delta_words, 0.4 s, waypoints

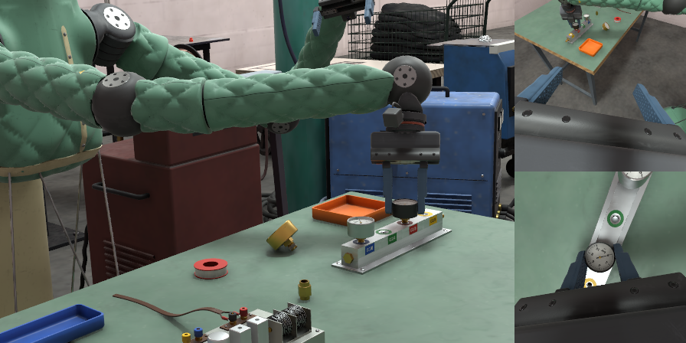R 224 402 1347, -7 93 -37, -99 0 17, 41. L 183 149 1951, -17 49 -85, -93 21 30, 110. Camera 1316, -1 24 97, 100 4 0

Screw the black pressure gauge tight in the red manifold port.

R away 2 cw 4 close 10 L right 0 tipaway 0
